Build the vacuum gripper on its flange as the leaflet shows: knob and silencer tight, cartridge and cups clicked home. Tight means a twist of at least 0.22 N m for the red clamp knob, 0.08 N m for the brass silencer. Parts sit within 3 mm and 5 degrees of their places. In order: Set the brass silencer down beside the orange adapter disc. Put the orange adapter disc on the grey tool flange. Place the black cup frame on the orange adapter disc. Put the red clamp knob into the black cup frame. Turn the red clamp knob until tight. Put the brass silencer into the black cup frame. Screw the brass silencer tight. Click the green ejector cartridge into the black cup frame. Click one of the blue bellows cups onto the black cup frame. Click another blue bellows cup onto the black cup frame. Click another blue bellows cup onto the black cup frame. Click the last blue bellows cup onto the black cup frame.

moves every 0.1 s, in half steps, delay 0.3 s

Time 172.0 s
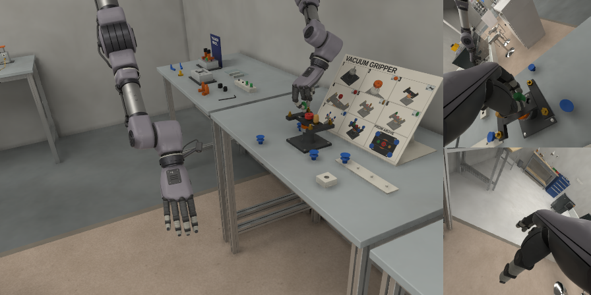C527 R465649442500600500522500402096t515488623i526605624m505606625r484606622l460602603e424546515 L568625561502600498592499539014t515467624i522438625m505440625r488458556l472461551e577533635

L500500500
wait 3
L500502500
L500504500503500501500t501489497r500499499l500499500
L500504500
L502504499502500504500
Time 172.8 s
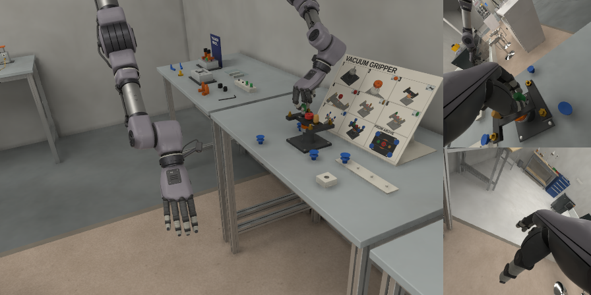C527 R466649442500600500522500402096t515488623i526605624m505606625r484606622l460602603e424546515 L568626561500600500592500539014t515467624i522438625m505440625r488458556l472461551e576535634

L501506502
L500508500
L499508498
L502506499
L500506500502500499500
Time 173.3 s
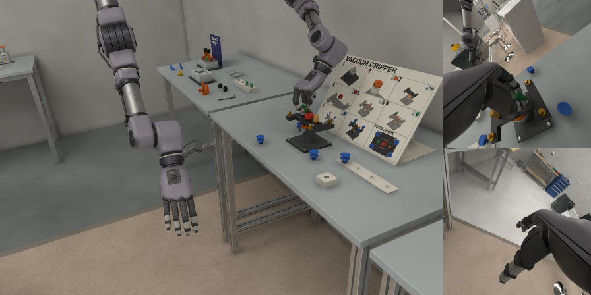C527 R466649442500600500522500402096t515488623i526605624m505606625r484606622l460602603e424546515 L568627561498600501592501539014t515468624i522438625m505440625r488457556l472460551e575537633

L500506500
L500508500
L500506500
L500508500
L500508500
